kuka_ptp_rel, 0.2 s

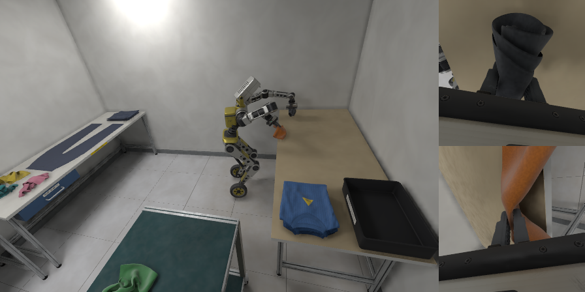R joints 119 16 -122 130 -121 82 42, 417 -82 878, 70 -15 -70, -69 15 -71, 8. L joints 101 22 -109 49 -73 83 88, 610 208 874, 5 -1 -100, 89 -46 5, 35. Torso joints 298. Base. Camera 34 -1970 1913, -11 84 -54, 99 5 -13

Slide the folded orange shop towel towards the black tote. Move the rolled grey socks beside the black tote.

R: PTP_REL {A1 2.17, A2 2.21, A3 1.04, A4 -0.85, A5 3.85, A6 -2.08, A7 -4.25}
R: GRIP(5.7)
L: PTP_REL {A1 0.96, A2 0.32, A3 0.19, A4 0.84, A5 0.16, A6 0.78, A7 0.51}
L: GRIP(34.8)
SET_torso({t1 1.1})
